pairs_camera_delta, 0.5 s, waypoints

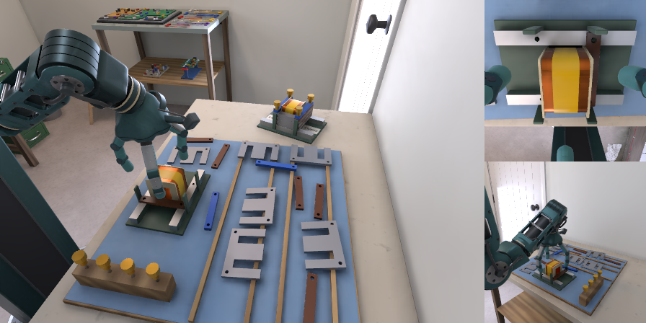R -167 15 554, 3 77 64, -68 48 -55, 109, tips 0 -63 153, 54 31 153, -54 31 153. Base. Camera 455, -3 -77 -64

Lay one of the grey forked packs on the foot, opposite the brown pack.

position x=+0 y=-10 z=-8 rotation rx=+0.3 ry=+0.2 rz=+0.8 grip=+39 thumb thumb_x=+0 thumb_y=-21 thumb_z=+0 index index_x=+19 index_y=+11 index_z=+0 middle middle_x=-19 middle_y=+11 middle_z=+0 | base forward=+0 left=+0 turn_left=+0.0
